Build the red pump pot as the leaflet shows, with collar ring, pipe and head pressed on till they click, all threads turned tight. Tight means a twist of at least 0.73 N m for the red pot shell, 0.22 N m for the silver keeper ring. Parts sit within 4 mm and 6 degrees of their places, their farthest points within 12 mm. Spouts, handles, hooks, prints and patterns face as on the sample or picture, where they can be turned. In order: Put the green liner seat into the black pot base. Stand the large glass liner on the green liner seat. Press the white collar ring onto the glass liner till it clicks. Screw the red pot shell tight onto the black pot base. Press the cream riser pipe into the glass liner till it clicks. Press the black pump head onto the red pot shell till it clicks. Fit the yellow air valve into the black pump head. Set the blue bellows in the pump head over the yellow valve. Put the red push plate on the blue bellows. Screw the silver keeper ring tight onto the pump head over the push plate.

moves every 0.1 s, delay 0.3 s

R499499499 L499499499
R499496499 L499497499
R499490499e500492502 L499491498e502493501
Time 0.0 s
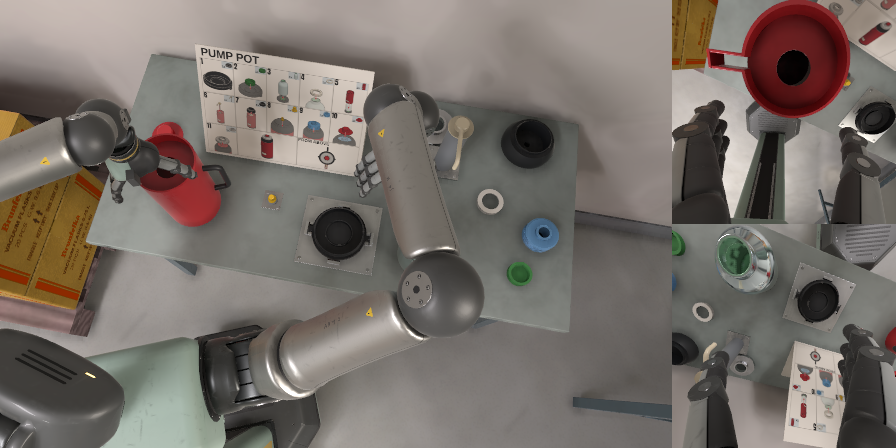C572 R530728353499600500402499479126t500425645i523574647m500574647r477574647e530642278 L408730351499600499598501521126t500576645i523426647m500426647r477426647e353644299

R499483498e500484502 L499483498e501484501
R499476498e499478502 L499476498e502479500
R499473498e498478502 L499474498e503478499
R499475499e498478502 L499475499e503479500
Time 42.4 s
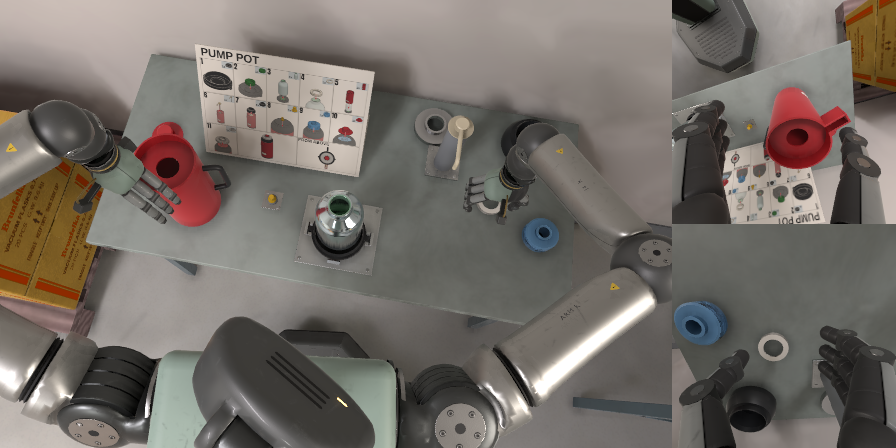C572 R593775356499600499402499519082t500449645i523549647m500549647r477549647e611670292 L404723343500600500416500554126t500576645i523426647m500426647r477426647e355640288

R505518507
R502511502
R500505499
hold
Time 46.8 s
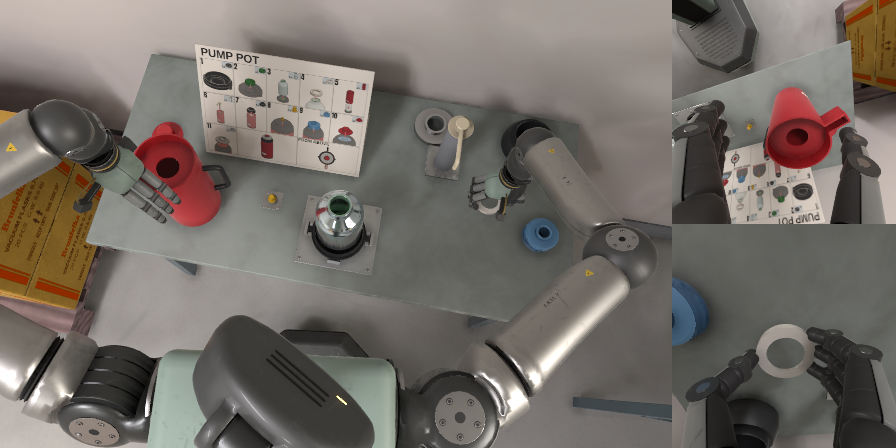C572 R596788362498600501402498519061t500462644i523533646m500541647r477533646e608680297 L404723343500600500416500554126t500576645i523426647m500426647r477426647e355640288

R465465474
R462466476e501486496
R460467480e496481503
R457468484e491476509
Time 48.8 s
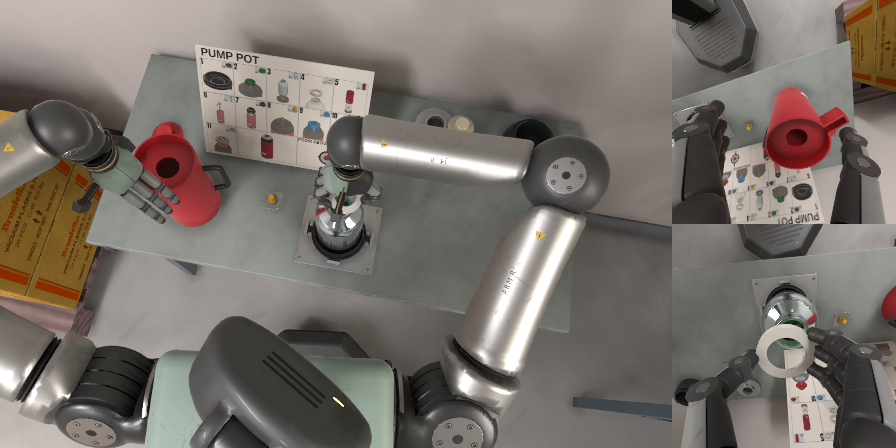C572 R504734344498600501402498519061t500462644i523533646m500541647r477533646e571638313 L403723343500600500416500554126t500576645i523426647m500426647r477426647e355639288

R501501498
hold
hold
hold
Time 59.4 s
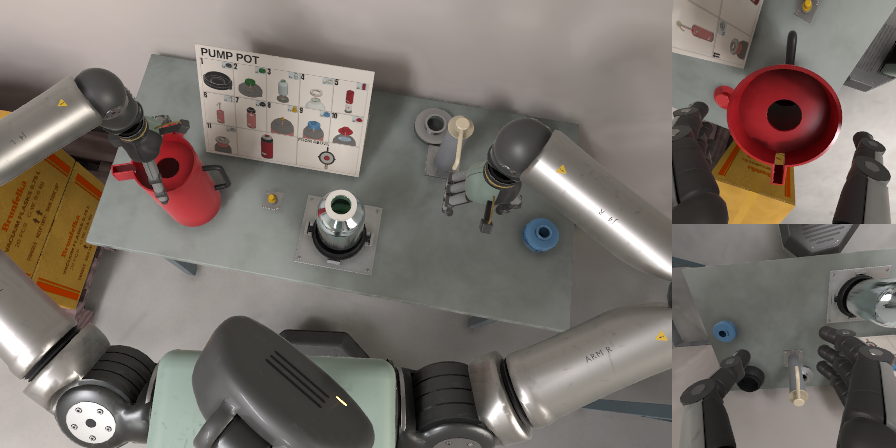C572 R567722335500600500402500519079t500451645i523548647m500547646r477547647e609638275 L407740366500600503517503401126t500589637i523413639m500413639r477413639e365647306

L500501498
hold
hold
Lt500495503i500502502m500502502r500502502
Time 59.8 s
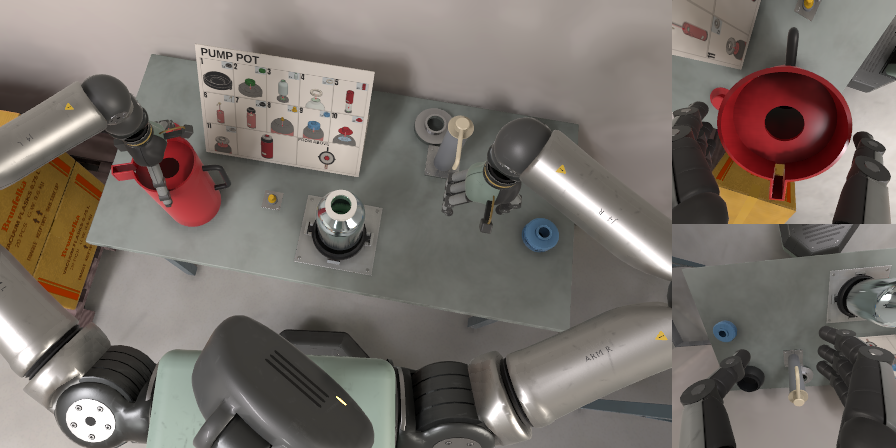C572 R567722335500600500402500519079t500451645i523548647m500547646r477547647e609638275 L407745366500600503517503401126t500589637i523413639m500413639r477413639e365650308

Lt500492505i500506504m500506504r500506504
Lt500489507i500509506m500509506r500509506
L499499499t500488506i500511506m500511506r500511506
Lt500487504i500511505m500511505r500511505
Lt500498501i500512503m500501501r500512503
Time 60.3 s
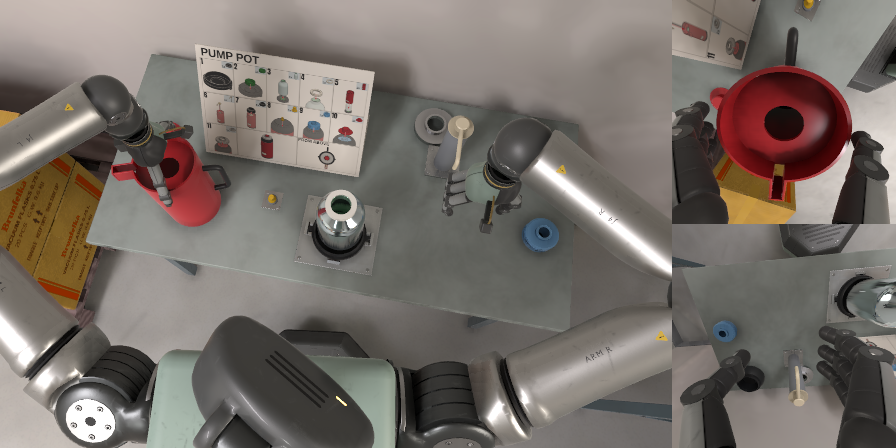C572 R567722335500600500402500519079t500451645i523548647m500547646r477547647e609638275 L407745366500600503517503401126t500586639i523415640m500415640r477415640e365650307

Lt500504498i500502500m500502501r500499500
Lt500490504i500504502m500509503r500504502
Lt500472509i500509504m500516506r500510504
Lt500460509i500516505m500520506r500520506
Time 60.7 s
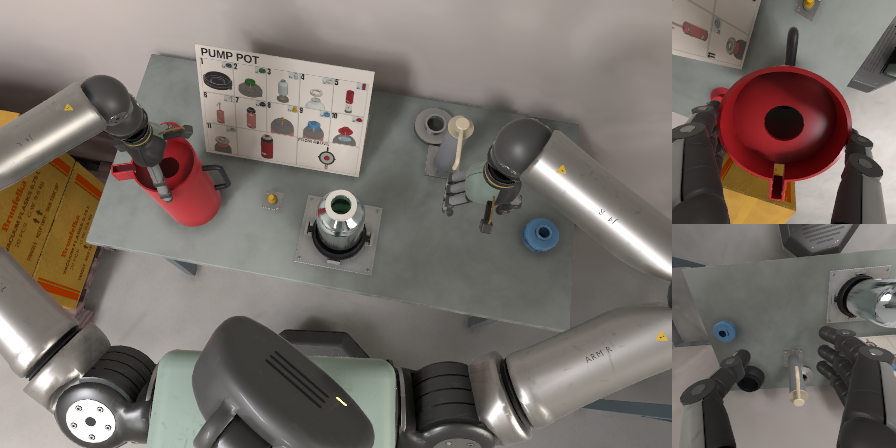C572 R567722335500600500402500519079t500451645i523548647m500547646r477547647e609638275 L407745366500600503517503401126t500579643i523427646m500421644r477426646e365650307

Li500517505m500520506
Lt500460508i500521506m500525508r500524506
Li500522506
Lm500526508
hold
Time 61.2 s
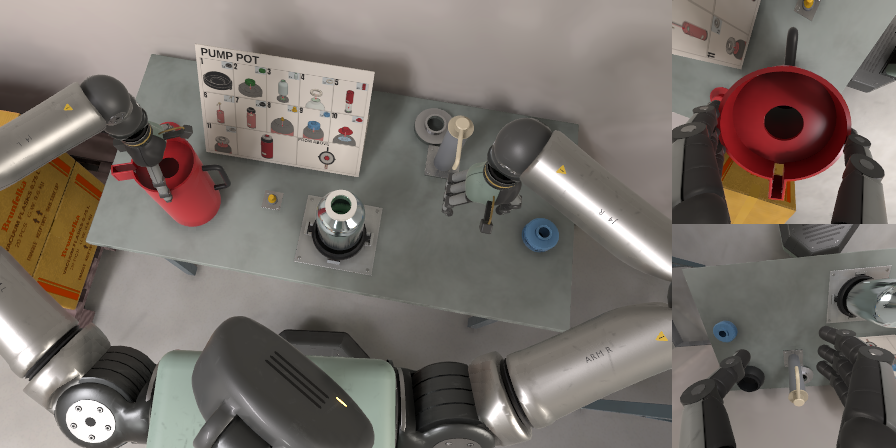C572 R567722335500600500402500519079t500451645i523548647m500547646r477547647e609638275 L407745366500600503517503401126t500575644i523426646m500422644r477426646e365650307

hold
L500497498
L500492498
L500484499
L502478499e504488498
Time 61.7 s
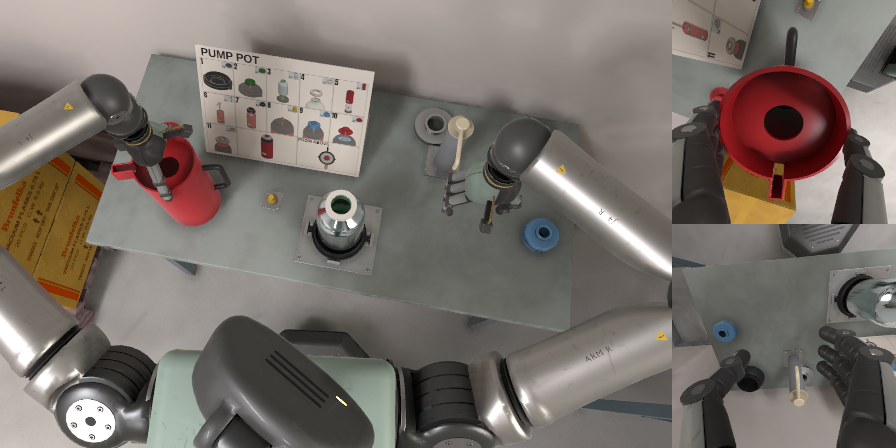C572 R567722335500600500402500519079t500451645i523548647m500547646r477547647e609638275 L407745366500600503517503401126t500576644i523426646m500422645r477426646e365650307

L506473498500502500500e507485498
L512471496500505500500e509485500
L519470494500509500500e511485501
L525468493501513501500e514483502
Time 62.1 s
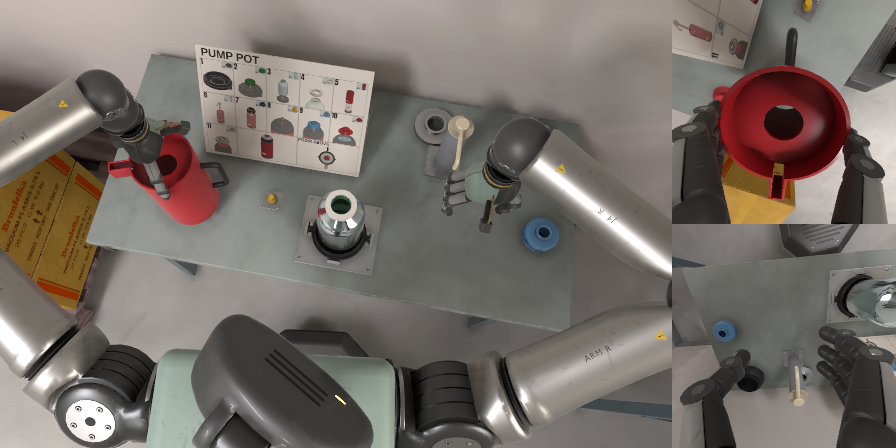C572 R567722335500600500402500519079t500451645i523548647m500547646r477547647e609638275 L407740366500600503517503401126t500576644i523426646m500422645r477426646e365647306

L531465492500518501500e519478502
L536462491500521500500e526469499
L537462490500524500500e528468497
L538462490500527500500e528473498
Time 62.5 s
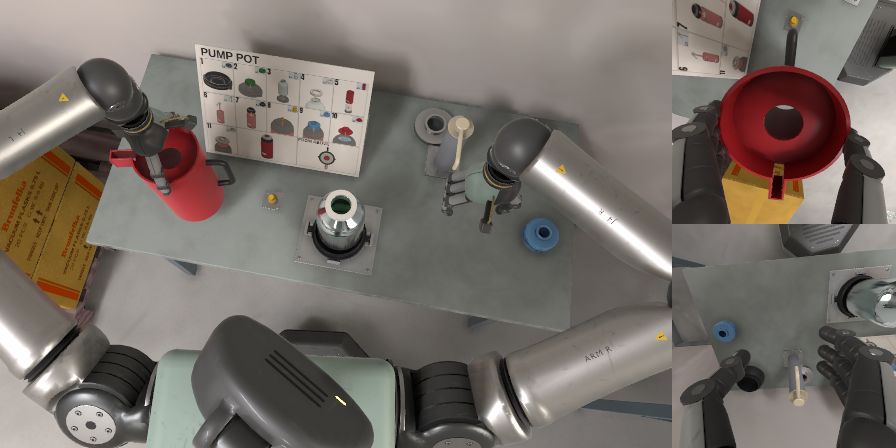C572 R567722335500600500402500519079t500451645i523548647m500547646r477547647e609638275 L414728364500600503504503400126t500576644i523426646m500422645r477426646e369640306

L539463490500529500500e529475499
L539464490500530500500e533470494
L539464490500531500500e535471491
L540465489500531500500e535477493
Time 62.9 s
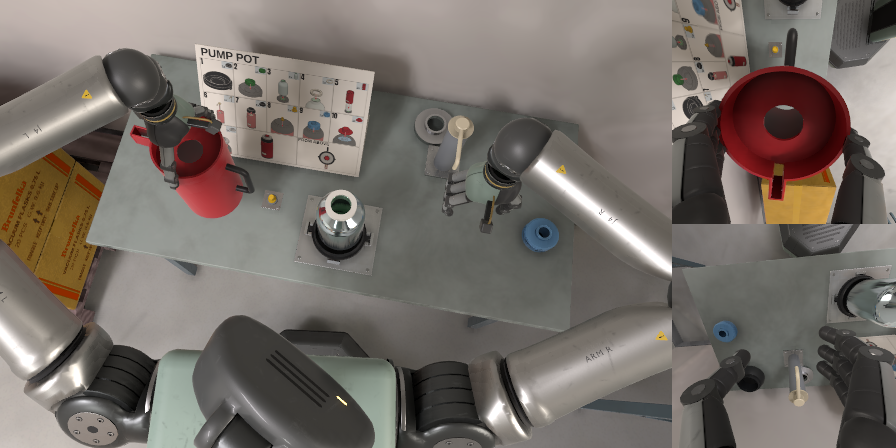C572 R568722335500600500402500519079t500451645i523548647m500547646r477547647e609638275 L430712361501600503468503405126t500576644i523426646m500422645r477426646e380628304

L542467489500531500500e535480494
L542469489500531500500e536482494
L543471488500531500500e538484493
R499499499 L544474487500530500500e539486492
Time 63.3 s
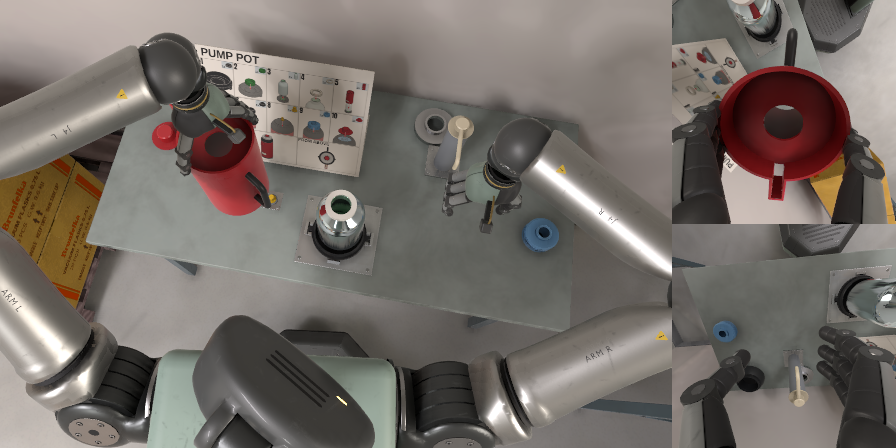C572 R568722335500600500402500519079t500451645i523548647m500547646r477547647e609638275 L448697357502600502429503430126t500576644i523426646m500422645r477426646e394616301

L545478487500527500500i500520506e539490496
L546482486500525500500e539494497
L546489486500523500500e537497497
L543495486500520500500e534499498
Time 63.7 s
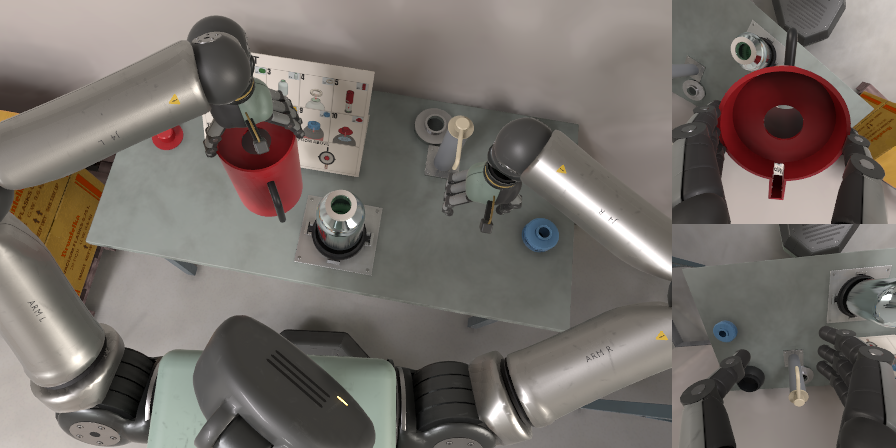C572 R568722335500600500402500519079t500451645i523548647m500547646r477547647e609638275 L465686353502600501407502464126t500576644i523426646m500422645r477426646e410608297

L538498487500516500500e530501499
L533500488500512500500e527503499
L526500490500508499500e522503499
L520500492500505499500e517503499
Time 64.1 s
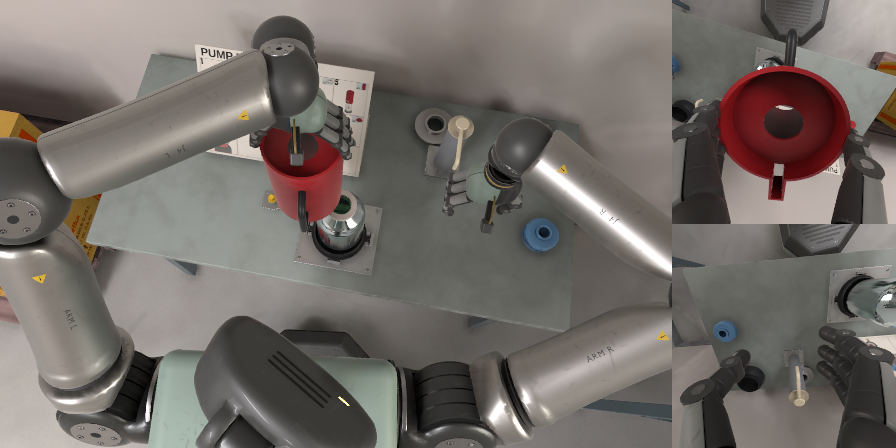C572 R568722335500600500402500519079t500451645i523548647m500547646r477547647e609637275 L488680347502600500400502504126t500576644i523426646m500422645r477426646e426606296

L514500494
L508500496
L503499497
hold
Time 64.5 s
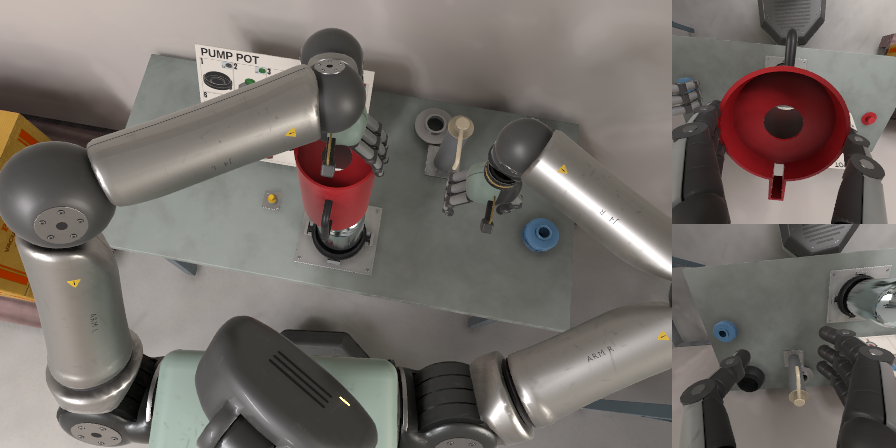C572 R568722335500600500402500519079t500451645i523548647m500547646r477547647e609637275 L501681343502600500402502518126t500576644i523426646m500422645r477426646e435607295

hold
hold
hold
hold
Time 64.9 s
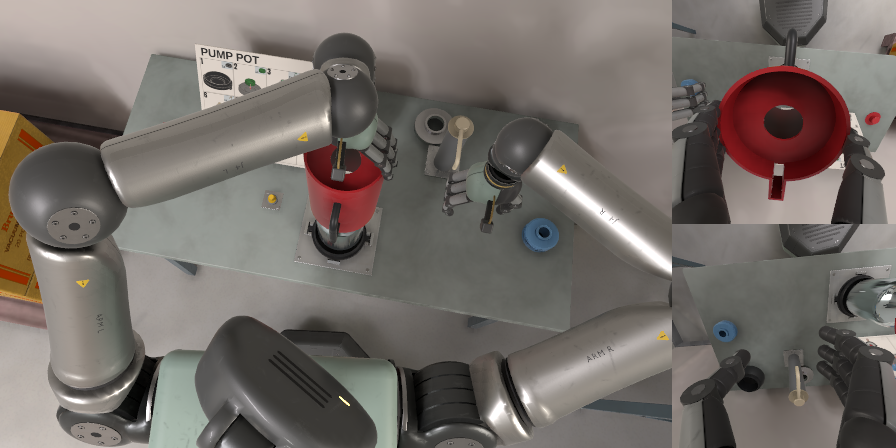C572 R568722335500600500402500519079t500451645i523548647m500547646r477547647e609637275 L504681343502600500402503519126t500576644i523426646m500422645r477426646e437607296

hold
L497498498
hold
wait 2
L498501499
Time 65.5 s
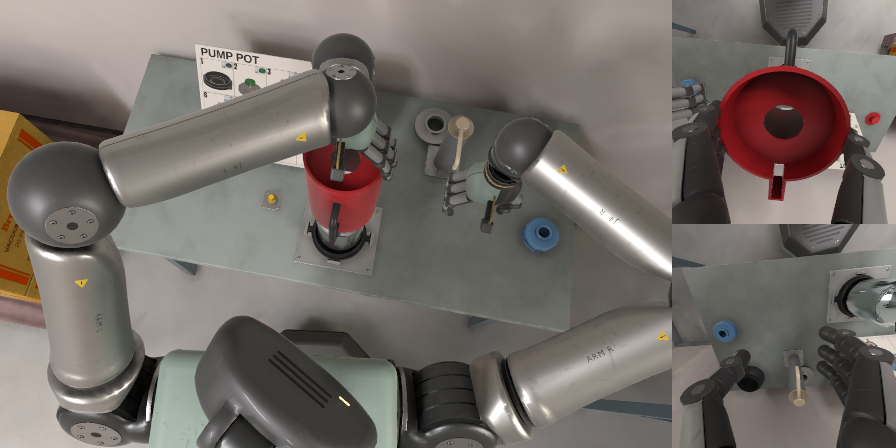C572 R568722335500600500402500519079t500451645i523548647m500547646r477547647e609637275 L503681343503600500402503518126t500576644i523426646m500422645r477426646e437607296

L497506500
L496513501499500500500
L495519501498499499500
L495527500
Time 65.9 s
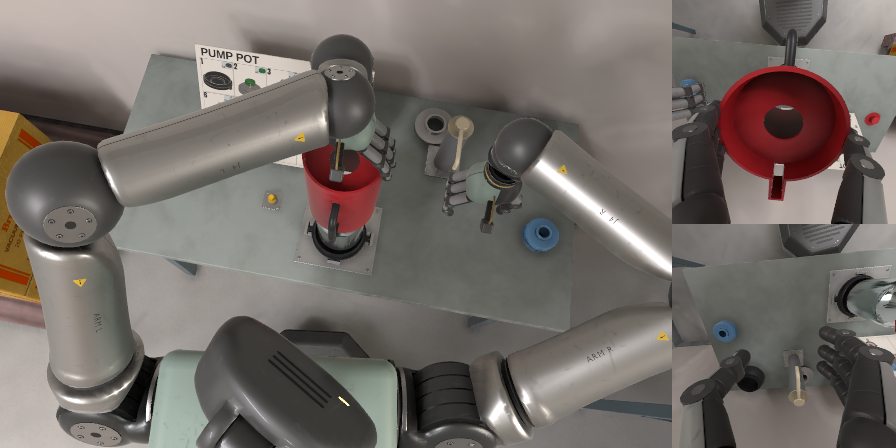C572 R568722335500600500402500519079t500451645i523548647m500547646r477547647e609637275 L503682343502600500402503518126t500576644i523426646m500422645r477426646e436608296

L497533500
L499540499e497516520
L499545498e498519521
L499547498e499521522
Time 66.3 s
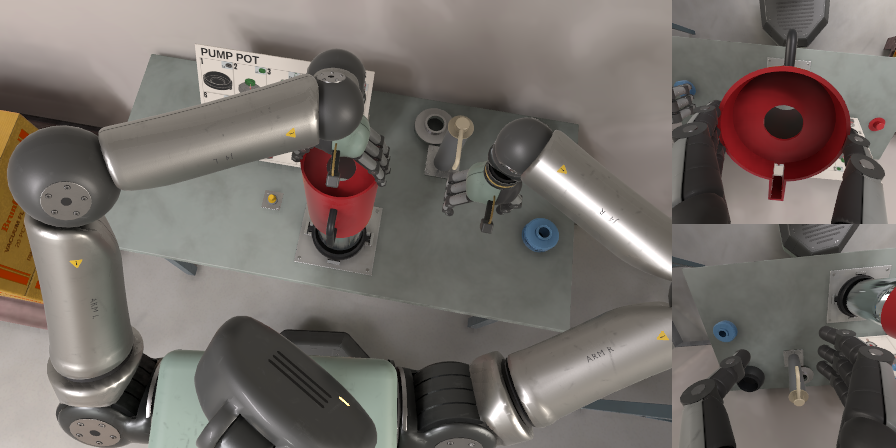C572 R568722335500600500402500519079t500451645i523548647m500547646r477547647e609637275 L502693344503600498402503518126t500576644i523426646m500422645r477426646e433611302

L499546499e501522521
L499541499e503521518
L498536498e503519515
L499528498500500499500e503515512
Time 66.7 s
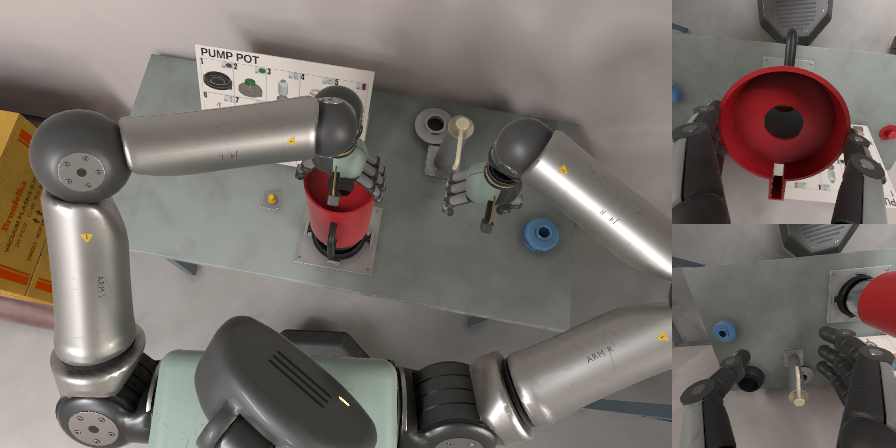C572 R568722335500600500402500519079t500451645i523548647m500547646r477547647e609638275 L502714344503600498402503517126t500576644i523426646m500422645r477426646e432619311

L499522498e504513509
L499515499e504510506
L499509499e503507504
L498502499i500519505r500525506e502503502
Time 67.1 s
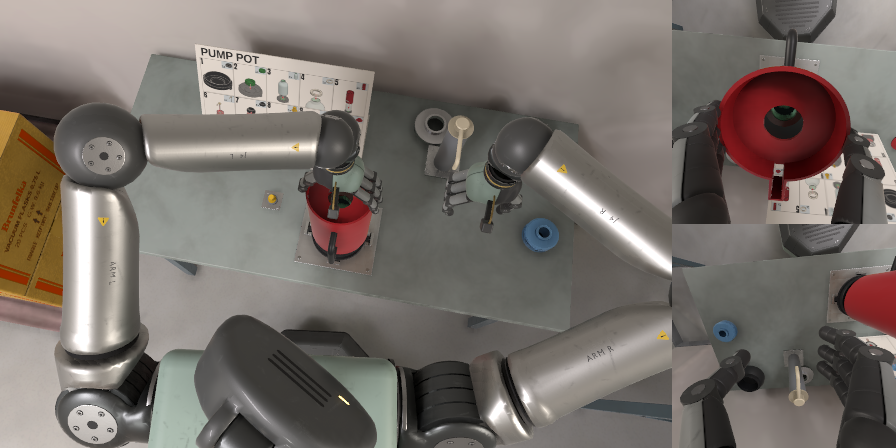C572 R568722335500600500402500519079t500451645i523548647m500547646r477547647e609637275 L502729343503600498402503517126t500576644i523426646m500422645r477426646e433627318

Le502501501
hold
hold
L498501500
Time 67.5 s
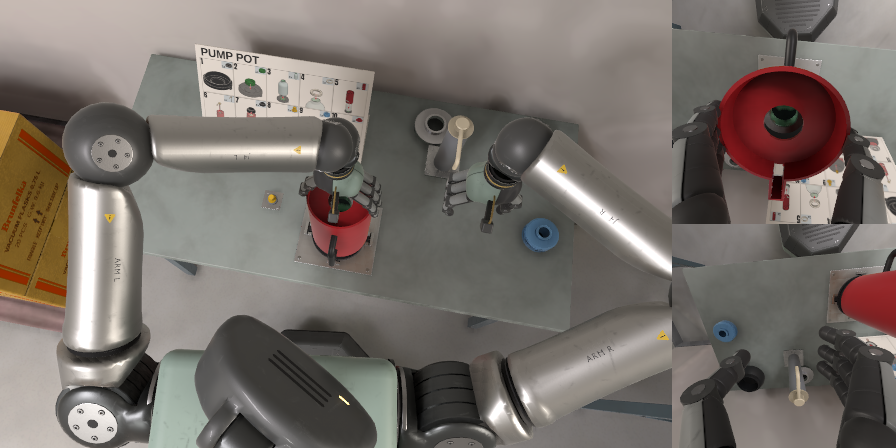C572 R568722335500600500402500519079t500451645i523548647m500547646r477547647e609638275 L502733344503600498402504518126t500576644i523426646m500422645r477426646e433630320

L497504501499500500500
L496507500
L497508499
L498507499
L499505499
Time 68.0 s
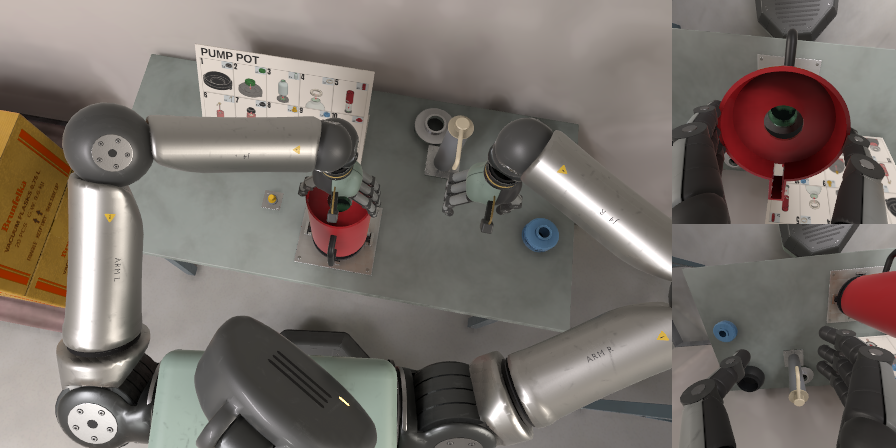C572 R568722335500600500402500519079t500451645i523548647m500547646r477547647e609638275 L501734344503600497402504518126t500576644i523426646m500422645r477426646e433631320

L499504499
L499503499
hold
L498503499
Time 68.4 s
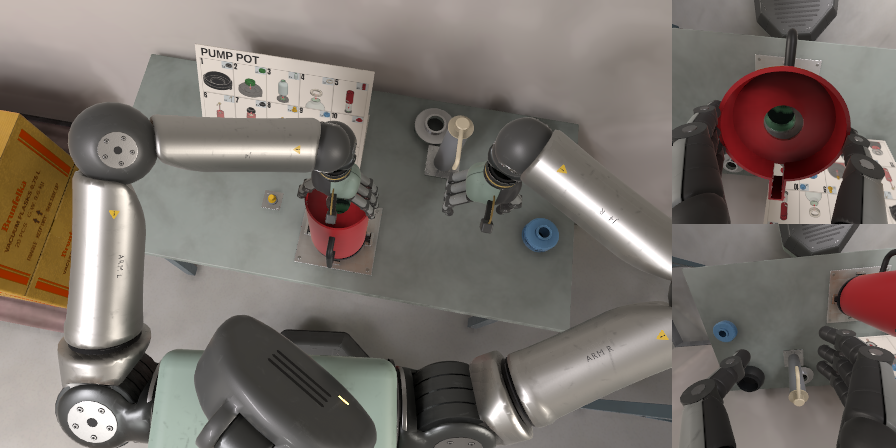C572 R568722335500600500402500519079t500451645i523548647m500547646r477547647e609638275 L501738344503600497402503518126t500576644i523426646m500422645r477426646e433633322

hold
hold
hold
L498503499
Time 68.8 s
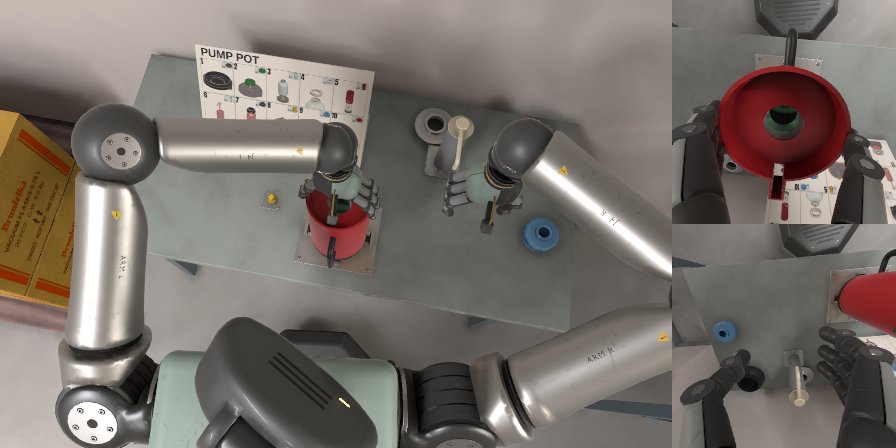C572 R568722335500600500402500519079t500451645i523548647m500547646r477547647e609637275 L501739344503600497402503518126t500576644i523426646m500422645r477426646e434634322

hold
L499502499
hold
L498502499500506499500
L498501499500514499500
L499501499500526500500e508495495
L499501499500537500500
L499501499500545499500e513490491
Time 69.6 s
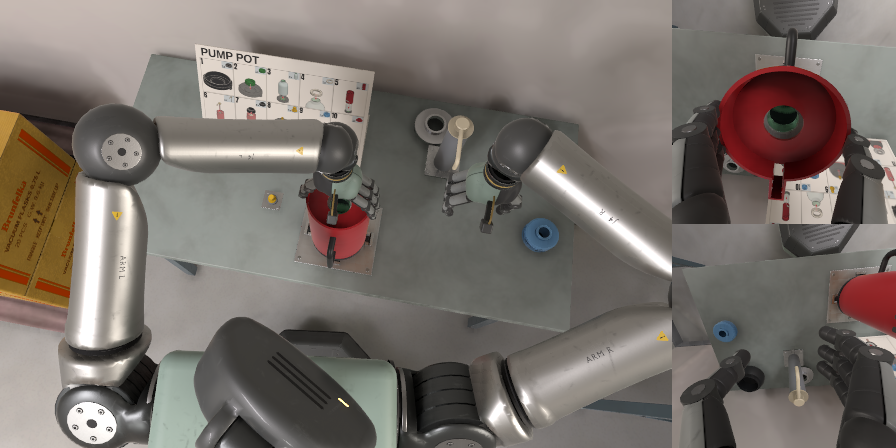C572 R568722335500600500402500519079t500451645i523548647m500547646r477547647e609638275 L501739344503600497402503521126t500576644i523426646m500422645r477426646e434633322

L499501499500550500500
L499501499500552500500
L499501499500552500500
L499501498501552500500e511498495
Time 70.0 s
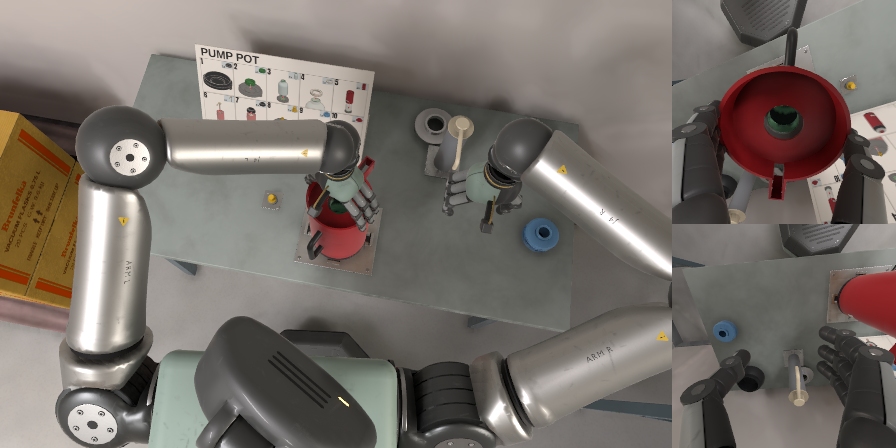C572 R568722335500600500402500519079t500451645i523548647m500547646r477547647e609637275 L502739344501600496424504565126t500576644i523426646m500422645r477426646e438630319

L499501498501552500500e506504501
L499501498500552500500e504505502
L499501498501552500500e504503501
L499501497501551500500e505500499
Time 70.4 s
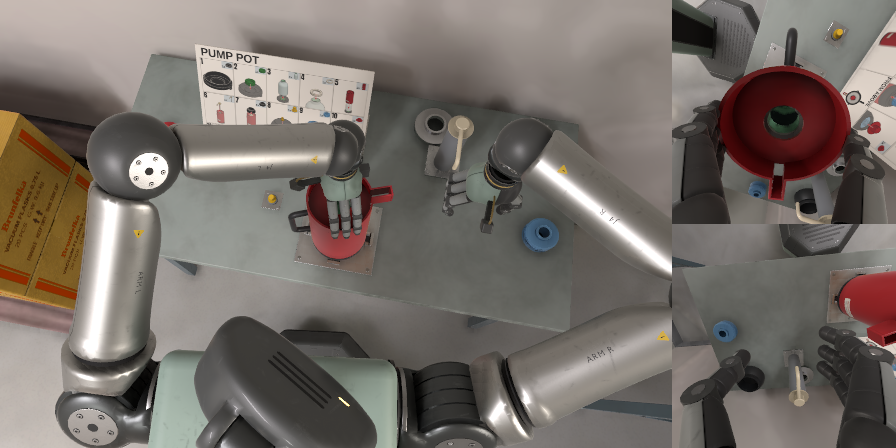C572 R568722335500600500402500519079t500451645i523548647m500547646r477547647e609637275 L502739344498600496492504600126t500576644i523426646m500422645r477426646e443626314

L499501497501552500500e504500499
L499501498501552500500e501502501
L498501498501552500500
L498501497501551499500e499499499
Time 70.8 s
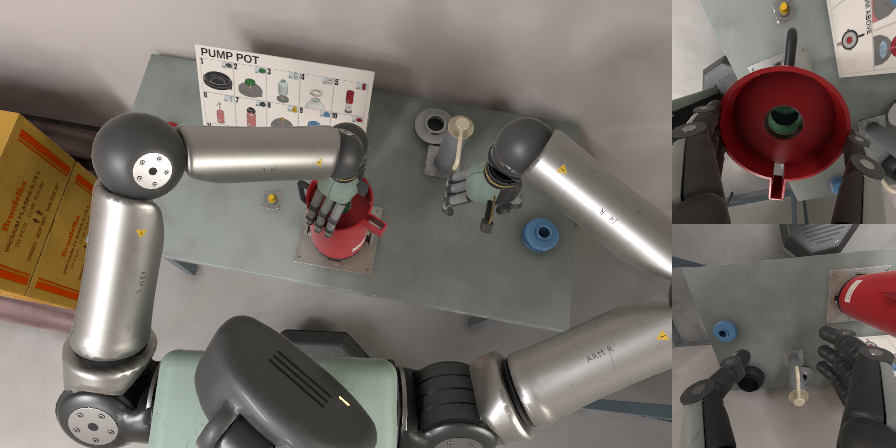C572 R568722335500600500402500519079t500451645i523548647m500547646r477547647e609637275 L502739344496600498564504576126t500576644i523426646m500422645r477426646e444626314

L498500497501552499500e498499500
L498501498501552499500e497500501
L498501498501550499500
L498500497500546499500e496500502
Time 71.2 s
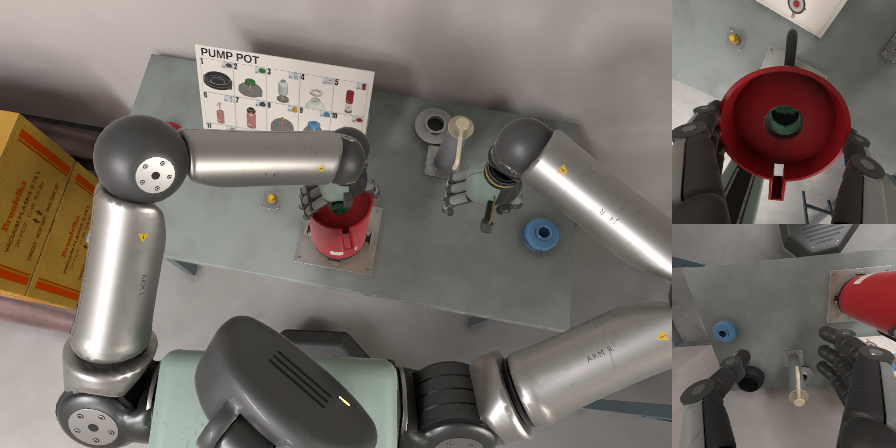C572 R568722335500600500402500519079t500451645i523548647m500547646r477547647e609638275 L502739344496600502600504509126t500576644i523426646m500422645r477426646e445625313

L498501498500542499500
L498501499500530499500
L498500498500519500500
L498500498500509499500i500517505r500526506
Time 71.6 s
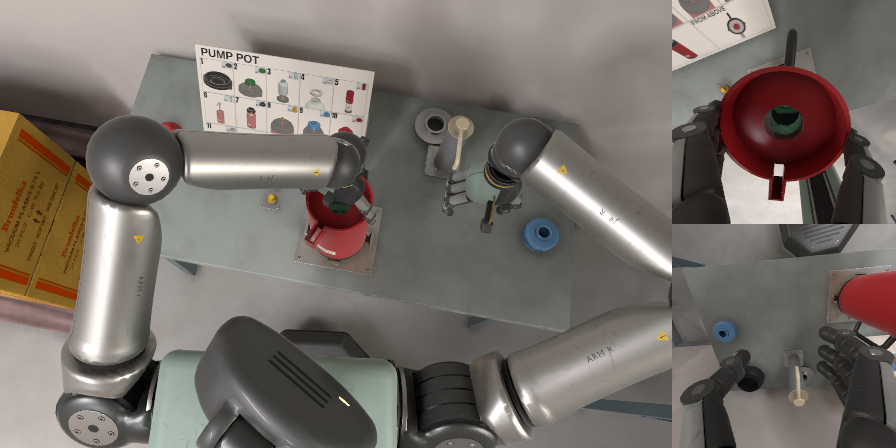C572 R568722335500600500402500519079t500451645i523548647m500547646r477547647e609637275 L502739344498600504579504439126t500576644i523426646m500422645r477426646e444624313

L498500498500503499500
hold
hold
L498502499t500470507i500513504m500519506r500519505
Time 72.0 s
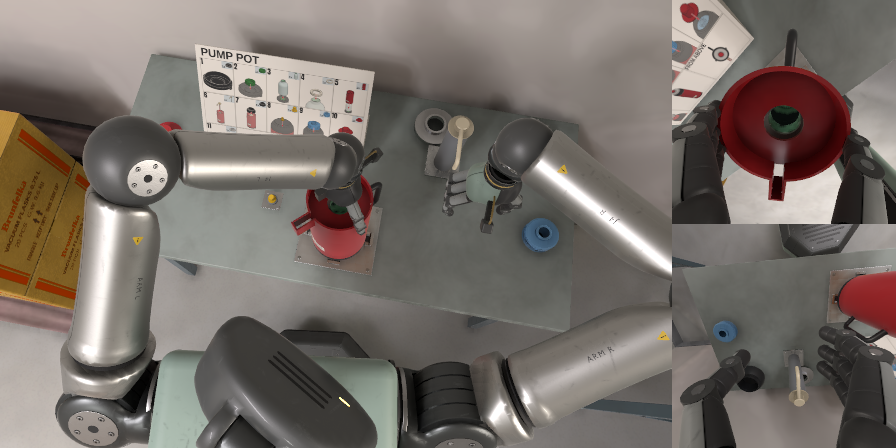C572 R568722335500600500402500519079t500451645i523548647m500547646r477547647e609637275 L502739344500600504555504417126t500576644i523426646m500422645r477426646e444623312

Lt500490504i500504502m500506503r500506503
L498501498t500501500i500499500m500499500r500500501
Lr500499500
Lm500500499
Lt500499501i500499500r500501500
Lt500501499i500498498m500498498r500499499
Lt500505497i500494496m500494496r500494496
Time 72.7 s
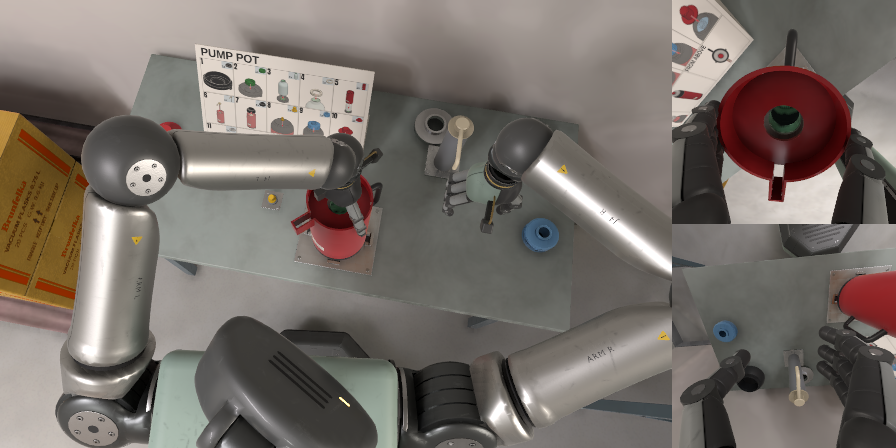C572 R568722335500600500402500519079t500451645i523548647m500547646r477547647e609637275 L502739344500600505554504416126t500579643i523424646m500420644r477424646e443623312

Lt500509494i500490493m500491494r500490494
Lm500493495r500491494
Lt500505497i500495497m500497498r500495497
Lm500501501
L499498499
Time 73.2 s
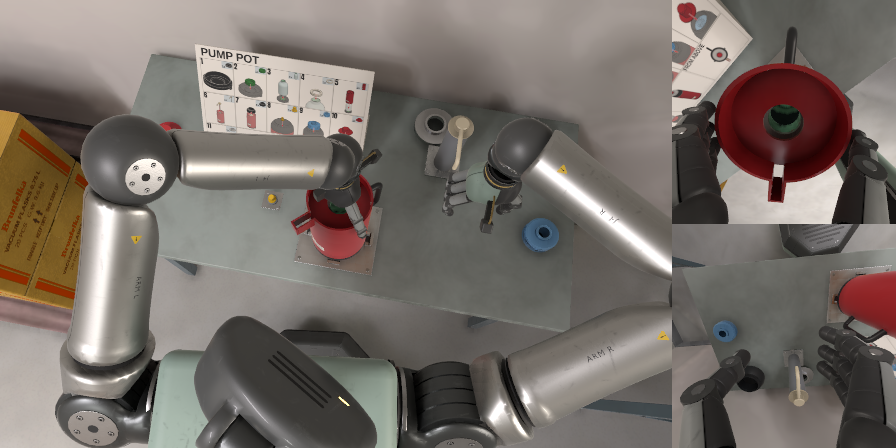C572 R568722335500600500402500519079t500451645i523548647m500547646r477547647e609637275 L502740344500600504555503416126t500585640i523417641m500414639r477417641e443623312

L499493499m500502501
L499487499t500499500i500501500
L499483499
L498481499500499500500
L498485499500493500500
